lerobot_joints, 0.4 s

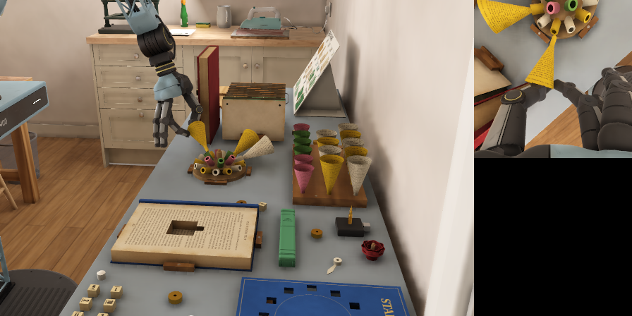R joints -12 29 14 126 -64 24 -132, 620 167 893, 33 -14 -94, -79 -58 -19, 0, tips 0 -12 175, 30 98 175, 0 8 178, -30 94 177. Torso joints 488. Base. Camera 831 -1224 1379, -4 92 -38, 100 4 0
{"j1.pos": -11.9, "j2.pos": 28.8, "j3.pos": 13.6, "j4.pos": 126.2, "j5.pos": -64.4, "j6.pos": 23.5, "j7.pos": -131.7, "grip.pos": 0, "thumb_x.pos": 0.0, "thumb_y.pos": -11.9, "thumb_z.pos": 175.3, "index_x.pos": 30.3, "index_y.pos": 97.9, "index_z.pos": 175.4, "middle_x.pos": 0.0, "middle_y.pos": 8.5, "middle_z.pos": 177.7, "ring_x.pos": -30.3, "ring_y.pos": 94.5, "ring_z.pos": 176.7, "t1.pos": 488.3, "forward.pos": 0.0, "left.pos": 0.0, "turn_left.pos": 0.0}

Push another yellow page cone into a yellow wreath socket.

{"j1.pos": -11.1, "j2.pos": 28.9, "j3.pos": 13.3, "j4.pos": 126.0, "j5.pos": -65.1, "j6.pos": 22.3, "j7.pos": -132.1, "grip.pos": 0, "thumb_x.pos": 0.0, "thumb_y.pos": -6.0, "thumb_z.pos": 173.1, "index_x.pos": 30.3, "index_y.pos": 98.2, "index_z.pos": 175.2, "middle_x.pos": 0.0, "middle_y.pos": -2.1, "middle_z.pos": 173.1, "ring_x.pos": -30.3, "ring_y.pos": 94.4, "ring_z.pos": 176.7, "t1.pos": 488.3, "forward.pos": 0.0, "left.pos": 0.0, "turn_left.pos": 0.0}
